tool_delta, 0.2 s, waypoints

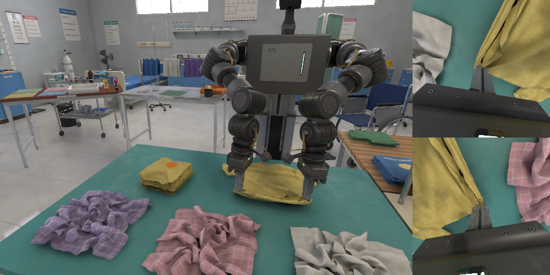R 111 442 658, -2 100 -6, -47 -6 -88, 2. L 317 441 608, -2 100 -6, 5 6 100, 2. Base. Camera 1277, 0 37 93, 100 0 0

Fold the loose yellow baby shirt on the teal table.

R493507496497501513498 L496492495503501487498 B500500500
